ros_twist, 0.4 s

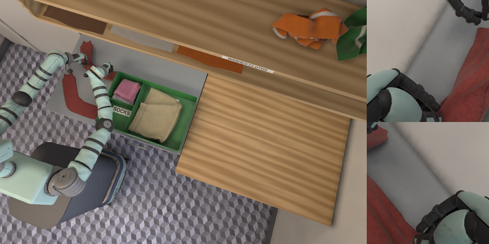R 713 -53 841, 0 0 -100, 99 10 0, 1, tips 13 32 104, 18 46 105, 3 47 105. L 717 114 840, 0 -1 -100, -92 40 0, 0, tips 12 -32 105, 18 -44 105, 4 -44 106. Base. Camera 322 -680 2073, 19 7 -98, 34 -94 0

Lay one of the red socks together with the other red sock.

right_twist: {linear: {x: 0.000, y: 0.001, z: 0.003}, angular: {x: 0.00, y: 0.00, z: 0.00}}
right_gripper: {position: 0.003}
right_thumb: {thumb_x: 0.000, thumb_y: -0.004, thumb_z: 0.000}
right_index: {index_x: 0.000, index_y: 0.004, index_z: 0.000}
right_middle: {middle_x: 0.000, middle_y: 0.004, middle_z: 0.000}
left_twist: {linear: {x: -0.001, y: -0.002, z: 0.003}, angular: {x: 0.00, y: 0.00, z: 0.00}}
left_gripper: {position: 0.000}
left_thumb: {thumb_x: 0.000, thumb_y: -0.003, thumb_z: -0.001}
left_index: {index_x: 0.000, index_y: 0.003, index_z: 0.001}
left_middle: {middle_x: 0.000, middle_y: 0.000, middle_z: 0.000}
cmd_vel: {linear: {x: 0.000, y: 0.000}, angular: {z: 0.000}}
